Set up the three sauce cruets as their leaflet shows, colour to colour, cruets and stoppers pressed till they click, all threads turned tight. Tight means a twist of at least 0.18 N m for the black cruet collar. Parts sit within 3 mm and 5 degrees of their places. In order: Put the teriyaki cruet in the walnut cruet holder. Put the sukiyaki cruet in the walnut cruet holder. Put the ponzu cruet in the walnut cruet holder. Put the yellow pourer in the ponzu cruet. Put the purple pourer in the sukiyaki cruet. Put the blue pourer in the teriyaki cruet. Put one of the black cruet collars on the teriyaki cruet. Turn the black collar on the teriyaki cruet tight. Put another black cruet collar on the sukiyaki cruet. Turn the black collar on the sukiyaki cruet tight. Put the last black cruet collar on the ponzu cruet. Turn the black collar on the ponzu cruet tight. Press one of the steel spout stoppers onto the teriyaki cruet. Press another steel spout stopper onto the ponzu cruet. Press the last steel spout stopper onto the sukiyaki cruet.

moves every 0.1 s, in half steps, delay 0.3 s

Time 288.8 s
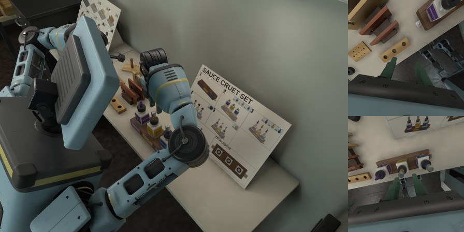C547 R486678420500600500564500423034e512640349 L431690466506600498488499401049e356650489

R566512428e527518421 L568520591504468486500
R566514428 L568520593506466487500
R563520431 L568518593506466487500e546502499
R556528440 L568518591504466488500e554500496
R534536463 L568516593506466487500
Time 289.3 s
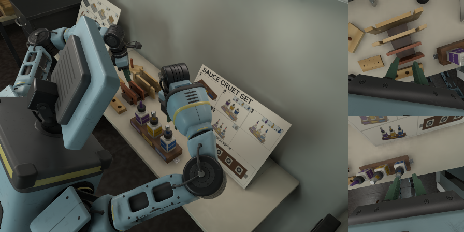C547 R503679400500600500564500423034e521644327 L449695490517599503518499402036e364653490

R512538487 L569518595508466487500
R502524499 L568522593509468488500
L564530588507468489500
L551550567507476491500
L532566544506484494500e542528492
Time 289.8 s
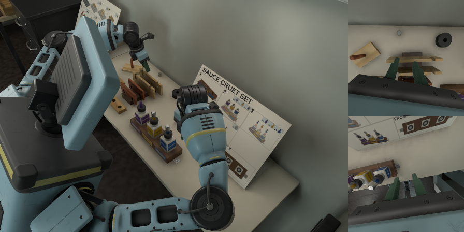C547 R514687387500600500564500423034e525651313 L468700514524596513548500412036e380655489

L514558523
L505538507
L502522499
L502510499
hold
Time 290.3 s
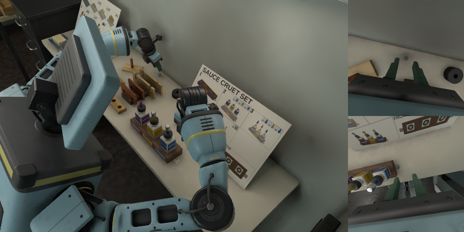C547 R515688388500600500564500423034e525651313 L479714530527594522564500423036e394662487

hold
hold
L505516502
L511532507
L513538508
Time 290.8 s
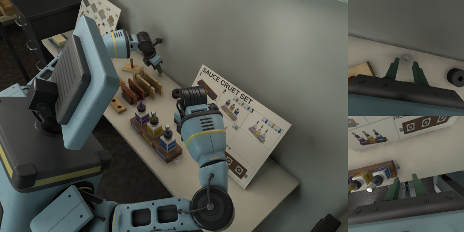C547 R514688387500600500564500423034e525651313 L480717530527594522564500423036e394664487

L511532507
L506518504
hold
hold
L501500497500500500472
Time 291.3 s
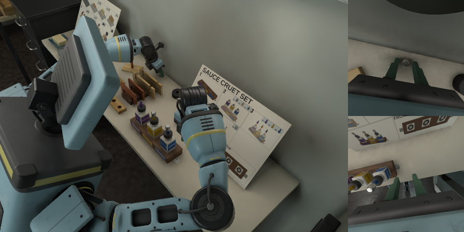C547 R514688388500600500564500423034e525651313 L482724532527594522564500423036e398668486

L500500500
hold
hold
hold
hold
hold
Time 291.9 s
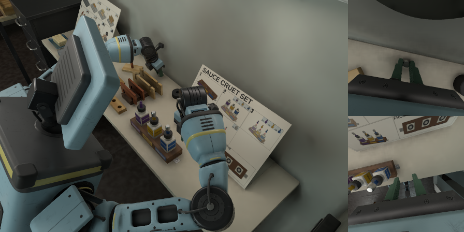C547 R514688387500600500564500423034e525651313 L482724532527594522564500423018e398669486

hold
L500472500
L501442497
L500416487
Re500502500 L497408473e487448498
L490420446e467444503
L486440418
